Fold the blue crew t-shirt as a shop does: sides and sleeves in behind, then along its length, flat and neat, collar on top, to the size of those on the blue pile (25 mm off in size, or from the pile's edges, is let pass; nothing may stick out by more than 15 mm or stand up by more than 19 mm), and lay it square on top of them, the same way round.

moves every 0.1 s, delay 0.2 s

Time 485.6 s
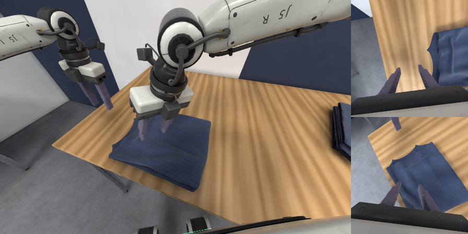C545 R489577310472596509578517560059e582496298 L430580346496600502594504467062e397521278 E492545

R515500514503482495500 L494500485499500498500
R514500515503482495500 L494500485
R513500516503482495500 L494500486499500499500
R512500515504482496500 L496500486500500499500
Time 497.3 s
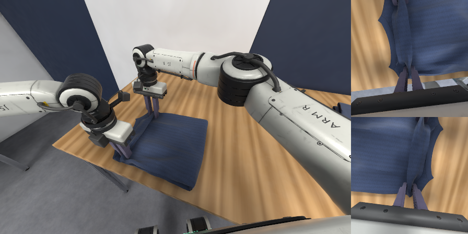C545 R479602354498600498406499534021e539531309 L461602305502600504594500466012e390528273 E492545

hold
hold
R500505500499500500492 L499504499499500500495
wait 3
R500504500500500499494 L500505500500500500497
hold
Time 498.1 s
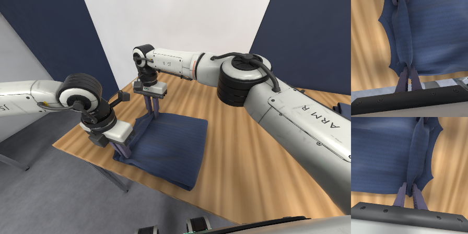C545 R479602354498600497406499534015e539532309 L460602305502600503594499467007e390528273 E492545

R499505500499500500496
hold
R500504500500499500496 L499504499499500500497
hold
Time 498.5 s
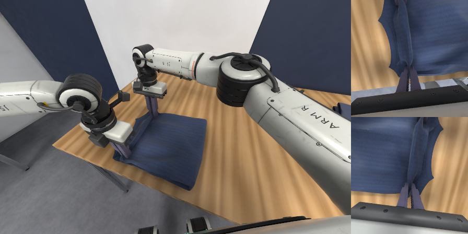C545 R479602354499600497406500534010e538532308 L460602305502600504594500467006e390528274 E492545

hold
hold
R500504500499500500497
R500502500 L500503499
R500498500 L500499499
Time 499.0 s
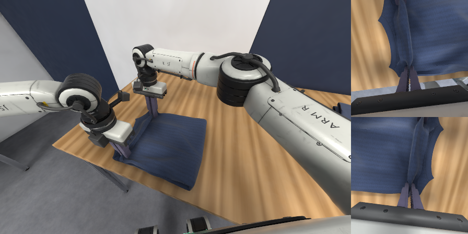C545 R479602354498600497406499533008e538532308 L460602305502600504594499467006e390528273 E492545

R501494500 L501494499
R501492499 L501491499
R501490499 L501490500
R500490500 L501490500
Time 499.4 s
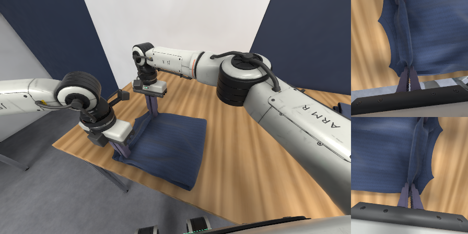C545 R480600354498600497406500533008e539530308 L461600304502600503594499467005e391526273 E492545

R501490500 L501490500
R501490500 L501490499
R501490500 L501490500
R501490500 L501490500
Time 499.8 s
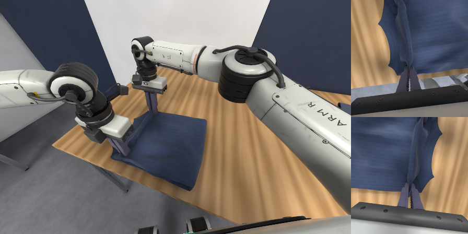C545 R480596354498600497406500533008e539528308 L461596304502600503594499467005e391525273 E492545

R501492500 L500492500
R500496500
hold
hold
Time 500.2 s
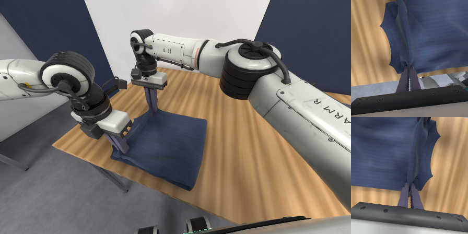C545 R480592354498600497406500533008e539526308 L461592304502600503594499467005e391523273 E492545

hold
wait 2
R500502500 L500502500
R500504500 L500504500
R500507500 L499506500
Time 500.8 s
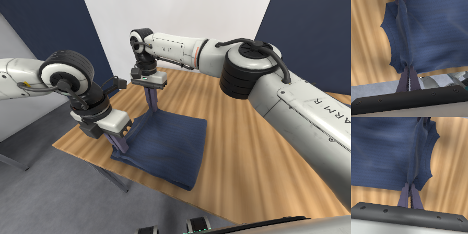C545 R480592354498600497406500533008e539526308 L461592304502600503594499467005e391523273 E492545

R499508501 L499508500500501501500
R499509501 L499509501
R499510500 L500510501
R499511500 L499510500
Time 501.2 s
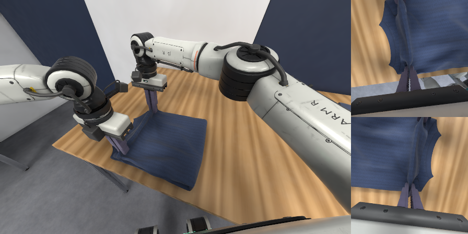C545 R480595354498600497406500533008e539528308 L461595304501600503594500466005e391525273 E492545

R499510500 L499510500
R499509500 L499509500
R499509500 L499508501
R499507500 L499507501
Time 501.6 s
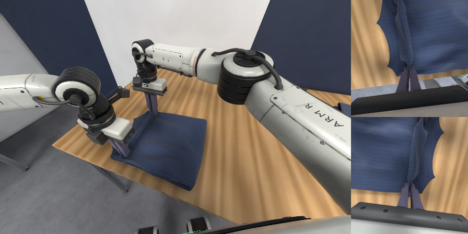C545 R480600354498600497406500533008e538530308 L461600304501600503594500466005e391527273 E492545

R499506500 L500506500
hold
hold
R500504501
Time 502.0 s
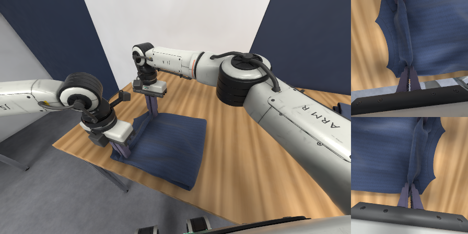C545 R479601354498600497406500533008e538531308 L460602305501600503594500466005e391528274 E492545

hold
hold
R499504500500500499540 L499501500500500500540
R495503501500500499540 L495501502500500500540
R489502504500500500540 L489501504500500500540
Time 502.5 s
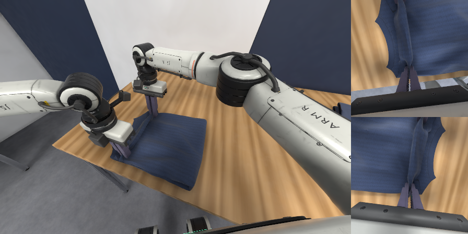C545 R479601354499600497406500534008e537532308 L460602305501600503594500466005e391528274 E492545

R485502505500500500540 L486501505500500500540
R485501505500500500540 L486501505500500500530
R491499503 L491501503
R500500500500500500500 L500500500500500500500
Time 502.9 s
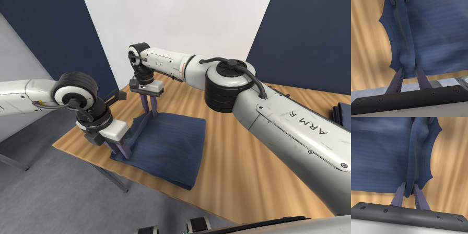C545 R475601356499600496406500534051e524535302 L456602306501600503594500466046e388529270 E492545

hold
hold
hold
hold
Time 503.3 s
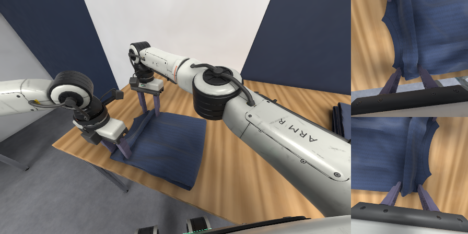C545 R476601357498600496406500535058e525535302 L455602306501600503594500466059e388529270 E492545

R500500500500500500500
hold
hold
hold
hold
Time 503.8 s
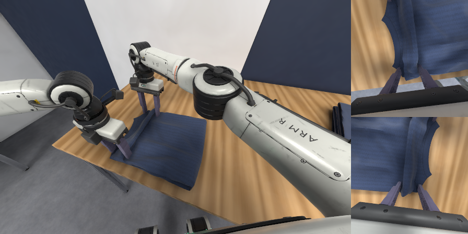C545 R476601358498600496407500536058e525535302 L455602306501600503594500466058e388529270 E492545

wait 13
R498499500501500502500 L500499500501500502500
R498498499502499504500 L500498500501500504500
R499497498502499506500 L500497501501500505500
R498496497502500507500 L499497501502500505500
R497496498502500507500 L498497500502500506500
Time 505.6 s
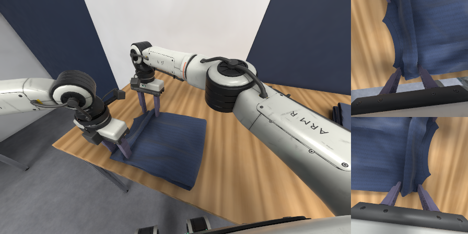C545 R476600357493600499406494535058e535532307 L455601306497600505594505466059e389527272 E492545

R496496499502499507500 L498497501502499506500
R495497499503499507500 L498497502502499506500
R495497500503499508500 L496496501502500507500
R494497501502499508500 L495496501503500507500
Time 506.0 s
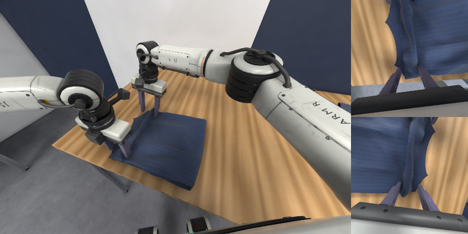C545 R474599356483598503407483533058e546530310 L454599307488599508593514467059e393525275 E492545

R492497502502500507500 L493496502503500507500
R489497503502500507500 L490497504502500507500
R487497505503500508500 L488498504502500508500
R485498505503500508500 L486498505503500508500
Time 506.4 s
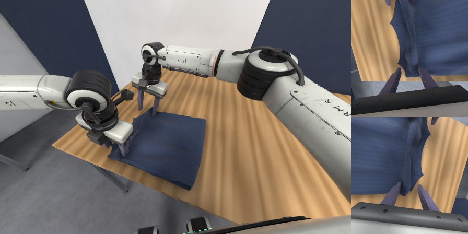C545 R470597357472596506410471532058e552531312 L451598308477597512591526468059e396522277 E492545

R484498505502500508500 L485497505503500508500
R483498506502500508500 L484497505503500508500
R483498507503500507500 L484498506502500507500
R481498507503500507500 L482498506502500507500
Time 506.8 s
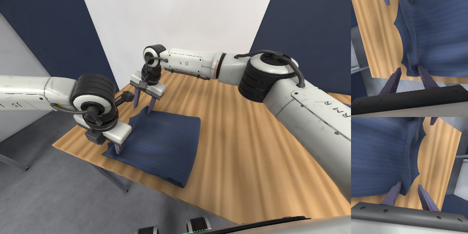C545 R463596360460591510414459531058e553533312 L445596310465592516587538469059e397521278 E492545

R478499507503500507500 L480499507502500507500
R478500507502500507500 L481499507502500506500
R480499507502500506500 L482499506502500506500
R484498506502500506500 L485498505503500506500
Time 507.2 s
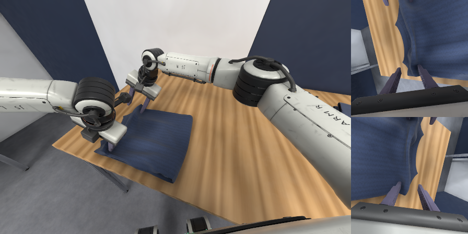C545 R454595363451586513419450529058e550536312 L437596313457588519583547470059e396520277 E492545

R488498505502500506500 L488498504503500506500e504495501
R492497503502500505500 L492497503502500505500e505491501
R495495501502500504500 L496494502501500504500e506489501
R498491501 L498490501e506486499
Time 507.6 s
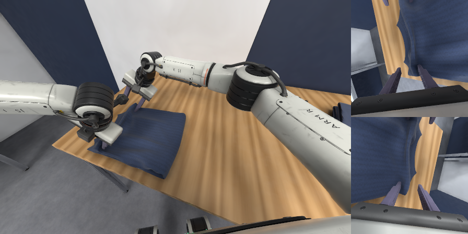C545 R449594365444582516423442527058e548538311 L431595315449583522579555472059e397518277 E492545

R499486501501500502500 L499487500500500502500e504487498
R499484500 L500485500e502491498
R500484500500500501500 L500484500501500501500e500490496
R499484500500500501500 L499484500e503485495
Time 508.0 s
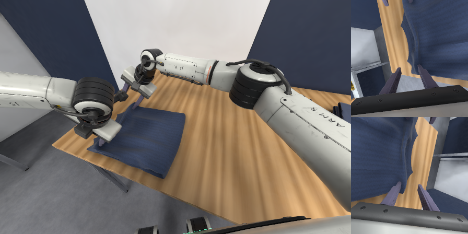C545 R448589365442580517425439526058e550536312 L431589315447582522577558472059e399513276 E492545

R499485500 L499485500500500501500e505482494
R500491500500500501500 L500491500e504488497
Le502496499
hold
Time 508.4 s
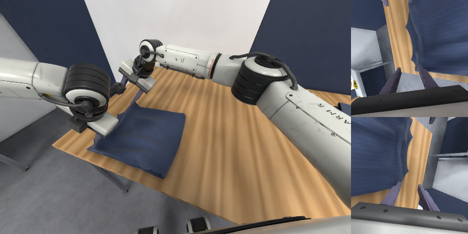C545 R448583365441579517426438526058e550533312 L430583315446581523576559473059e400507274 E492545

hold
R505498498500500498492 L505498499500500499492
R511497496499500497500 L511497497499500497500
R516497496499500496500 L515496495499500496500
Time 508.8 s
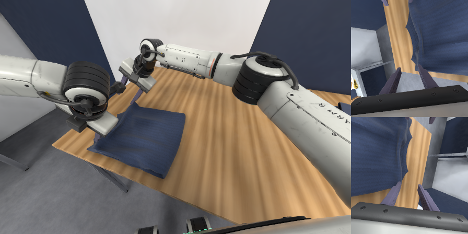C545 R449583365442579517425439526058e551533312 L431583315446581523577558473059e401506274 E492545

R518497495498500495500 L517496495499500496500
R519497493498500494500 L519497494498500495500
R521497493498500494500 L521497494498500495500
R524497492497500493500 L524497493498501494500
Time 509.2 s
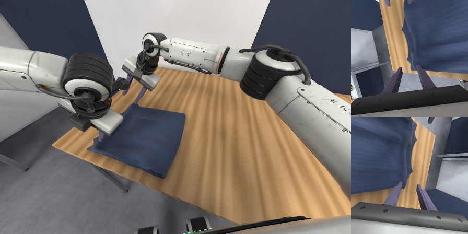C545 R456581362447584515421445528050e555530312 L439581313452585521580552472051e402506275 E492545

R526498492497500493500 L526498492498500494500
R526499491497500492500 L526499491498500493500
R528500490496500492500 L528499491498500493500
R529500490496500492500 L529499491498500492500
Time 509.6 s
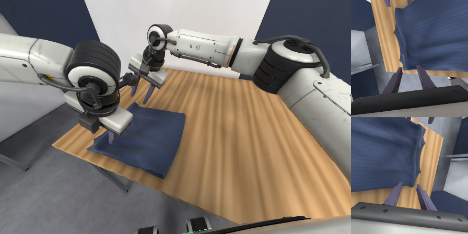C545 R467580359457589512416455530050e561526312 L450580309460590519585544470051e406505277 E492545

R530500490497500491500e512488498 L530500491497500492500
R530501490497500492500 L530501490497500493500
R530501490497499494500 L530502490498500494500
R530504490498499494500 L530504491499500494500e514499506
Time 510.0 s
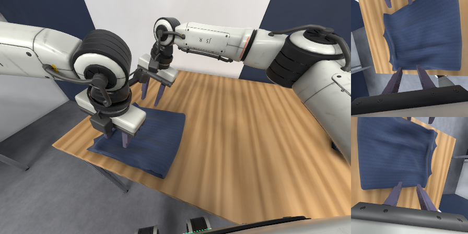C545 R481581354468594508411467532050e567522312 L463581305470594515589533468051e411505280 E492545

R529506490498500494500 L530506491498500494500e514500507
R528507490498500495500 L528507490498500494500
R528508491497500495500 L527508491498500494500
R526509491497500495500 L526509491499501495500
